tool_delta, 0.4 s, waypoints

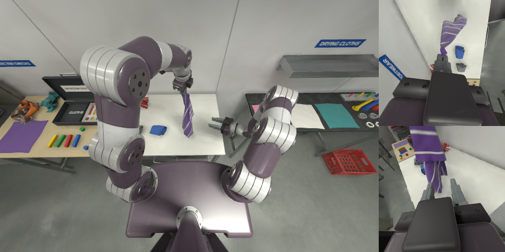R 146 692 425, -84 31 45, 47 0 88, 43. L -32 477 479, -1 97 24, -42 21 -88, 2. Base. Head 0 60. Camera 1763, 0 87 50, 100 0 0

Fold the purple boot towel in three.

R509485508480500506504 L494489507502499497501 B500500500
